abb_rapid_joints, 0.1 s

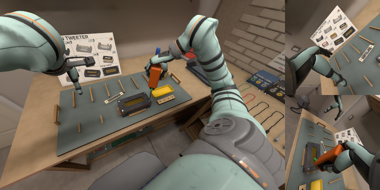R joints 33 68 16 130 134 -116 47, 377 -274 254, 1 2 -100, 71 71 2, 36, tips 13 14 104, 18 63 105, 3 63 105. L joints 110 45 -73 113 108 -110 127, 467 14 258, 0 0 -100, -100 0 0, 81, tips 13 10 103, 18 -89 104, 3 -90 105. Torso joints 235. Base. Camera 133 -44 515, 52 -37 -77, -51 -86 7
T_ROB_R: MoveAbsJ [32.6,68.3,15.6,130.1,133.9,-116.3,47.4], vmax, fine, tool0;
T_ROB_R: g_MoveTo 36.0;
T_ROB_R: Set_thumb [12.9,14.4,104.3];
T_ROB_R: Set_index [17.5,63.1,105.2];
T_ROB_R: Set_middle [3.1,63.1,105.2];
T_ROB_L: MoveAbsJ [109.7,45.2,-72.6,112.6,108.0,-110.2,127.0], vmax, fine, tool0;
T_ROB_L: g_MoveTo 80.6;
T_ROB_L: Set_thumb [12.7,10.3,103.3];
T_ROB_L: Set_index [17.8,-89.0,104.3];
T_ROB_L: Set_middle [3.4,-89.5,105.2];
Set_torso [235.0];
Set_base [0.0,0.0,0.0];

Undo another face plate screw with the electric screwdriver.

T_ROB_R: MoveAbsJ [32.4,68.2,15.4,130.3,133.7,-116.2,47.3], vmax, fine, tool0;
T_ROB_R: g_MoveTo 21.0;
T_ROB_R: Set_thumb [15.8,43.5,95.3];
T_ROB_R: Set_index [17.0,43.6,100.3];
T_ROB_R: Set_middle [3.5,52.9,102.3];
T_ROB_L: MoveAbsJ [109.8,45.2,-72.6,112.6,107.9,-110.2,127.1], vmax, fine, tool0;
